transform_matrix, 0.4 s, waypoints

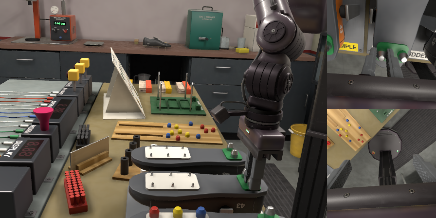R 376 23 589, 0 0 -100, 0 -100 0, 110. L -65 691 153, 0 0 -100, 67 -75 0, 17. Base. Camera -238 1269 487, 54 -78 -32, -81 -58 5
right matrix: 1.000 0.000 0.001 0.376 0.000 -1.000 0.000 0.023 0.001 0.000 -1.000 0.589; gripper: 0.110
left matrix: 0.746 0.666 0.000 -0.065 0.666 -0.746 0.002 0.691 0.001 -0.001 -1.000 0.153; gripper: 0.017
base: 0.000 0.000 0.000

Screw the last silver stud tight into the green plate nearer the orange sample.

right matrix: 1.000 0.000 0.000 0.376 0.000 -1.000 -0.001 0.023 0.000 0.001 -1.000 0.589
left matrix: 0.986 -0.166 0.000 -0.065 -0.166 -0.986 0.000 0.691 0.000 0.000 -1.000 0.153; gripper: 0.000
